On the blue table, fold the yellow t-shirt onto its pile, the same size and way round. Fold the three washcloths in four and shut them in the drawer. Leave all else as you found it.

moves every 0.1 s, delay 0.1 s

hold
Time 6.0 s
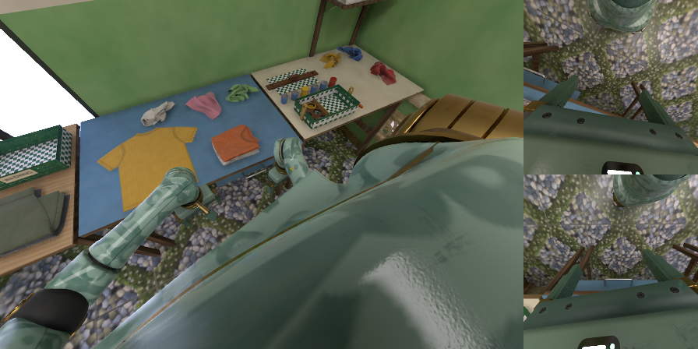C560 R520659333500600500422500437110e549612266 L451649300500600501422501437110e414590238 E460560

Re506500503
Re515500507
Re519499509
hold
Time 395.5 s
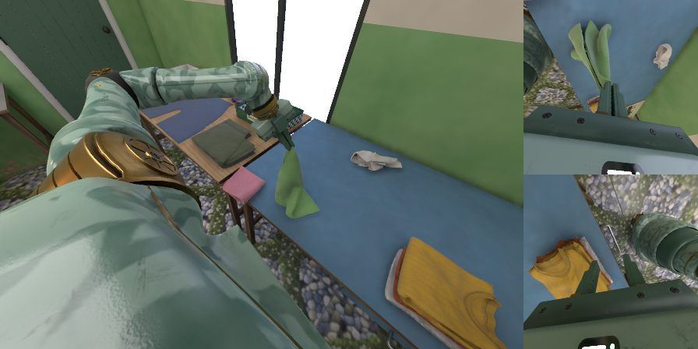C549 R604612232500600500417500444043e611547161 L524585354554584495575455549003e423542347 E552549

L520485490498502496500e518508508
L522482490497502496500e518505508
L523480490497502496500e522504509
L523480491498502497500e523504509
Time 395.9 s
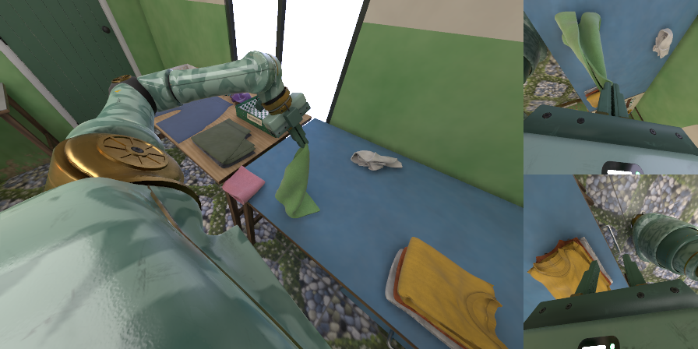C549 R604612232500600500417500444043e611547160 L533578350558581490574453548003e430546351 E552549

L522480492498501497500e522503508
L520479493498500497500e520500507
L516481493498500497500e518499505
L513483494498500498500e515499504
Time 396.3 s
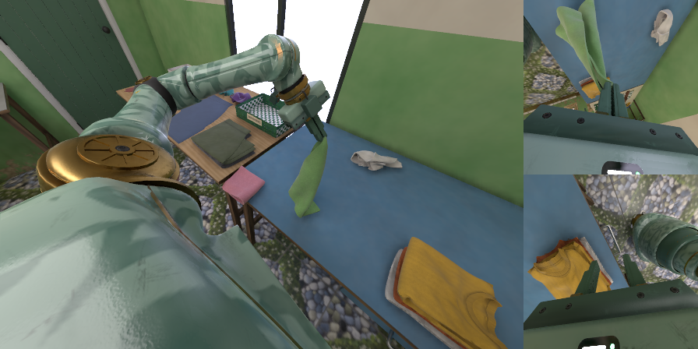C549 R604612232500600500417500444043e611546160 L543569346560579486573452548003e440547354 E552549

L510487496499500498500e512498503
L507492497
L504494498
L501497499
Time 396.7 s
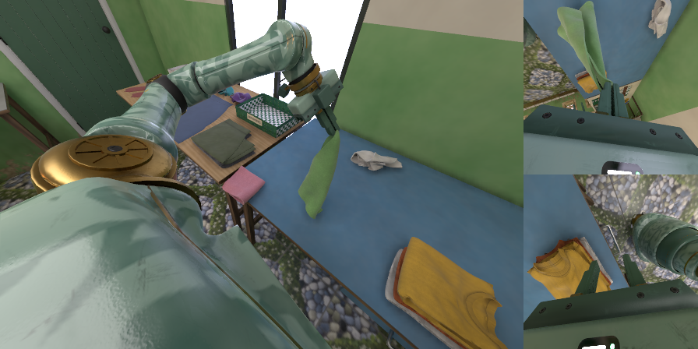C549 R604612232500600500417500444043e611547160 L547564345562577485573452549003e445547356 E552549

hold
hold
hold
hold
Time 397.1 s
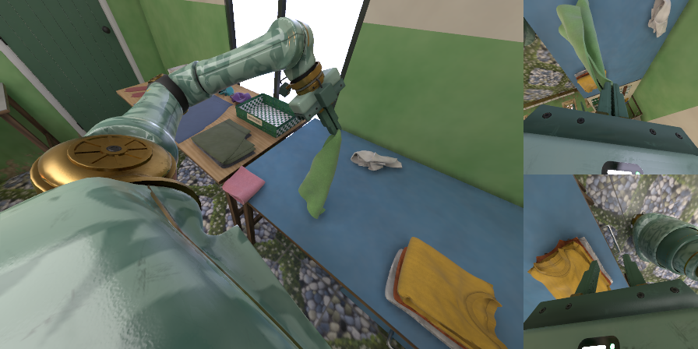C549 R604612232500600500417500444043e611547160 L548563344562577484573451549003e446547356 E552549

hold
hold
hold
hold
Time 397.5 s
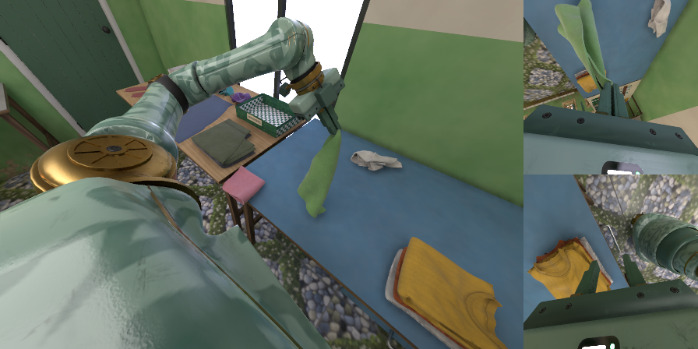C549 R604612232500600500417500444043e611547160 L548563344562577485573451549003e446547356 E552549

hold
hold
hold
hold
